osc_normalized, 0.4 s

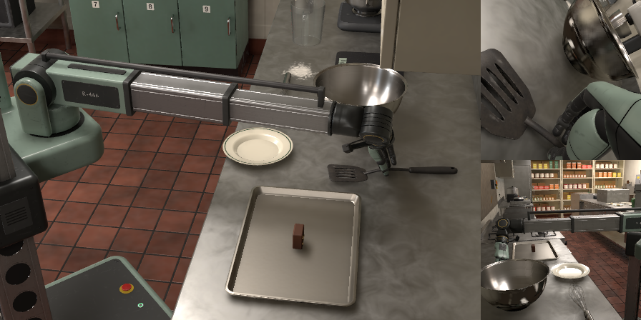R 676 -616 19, 28 -19 -94, 57 82 0, 13, tips 15 32 124, 21 62 125, 4 59 125, -12 60 122. Camera -497 -1685 1073, 47 69 -55, 82 -58 -2

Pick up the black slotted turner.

[0.001, 0.001, 0.000, 0.000, 0.000, 0.000, 0.89, 0.001, -0.001, 0.001, 0.000, -0.041, 0.002, 0.000, -0.014, 0.002, 0.000, -0.040, 0.001]
